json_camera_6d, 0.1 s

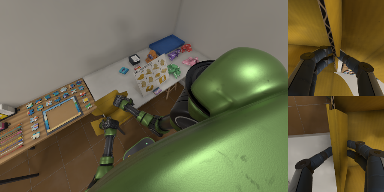R -141 120 955, -3 52 85, -79 51 -33, 24, tips 0 -12 143, 12 29 146, -12 29 146. L -334 214 891, -21 -9 97, -86 49 -14, 0, tips 0 8 144, 12 -7 146, -12 -5 146. Base. Camera 925, 0 -50 -86
{"right": {"position": [-0.141, 0.120, 0.955], "rotation": [0.610, 0.685, -0.399, -0.792, 0.511, -0.335], "gripper": 0.024, "thumb": [0.000, -0.012, 0.143], "index": [0.012, 0.029, 0.146], "middle": [-0.012, 0.029, 0.146]}, "left": {"position": [-0.334, 0.214, 0.891], "rotation": [0.461, 0.868, 0.182, -0.861, 0.488, -0.143], "gripper": 0.000, "thumb": [0.000, 0.008, 0.144], "index": [0.012, -0.007, 0.146], "middle": [-0.012, -0.005, 0.146]}, "base": [0.000, 0.000, 0.000]}

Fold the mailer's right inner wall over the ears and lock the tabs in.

{"right": {"position": [-0.140, 0.122, 0.961], "rotation": [0.611, 0.684, -0.399, -0.791, 0.510, -0.337], "gripper": 0.009, "thumb": [0.000, 0.005, 0.136], "index": [0.012, 0.012, 0.141], "middle": [-0.012, 0.012, 0.142]}, "left": {"position": [-0.334, 0.217, 0.896], "rotation": [0.464, 0.870, 0.168, -0.861, 0.487, -0.145], "gripper": 0.000, "thumb": [0.000, -0.009, 0.136], "index": [0.012, 0.012, 0.135], "middle": [-0.012, 0.015, 0.135]}, "base": [0.000, 0.000, 0.000]}
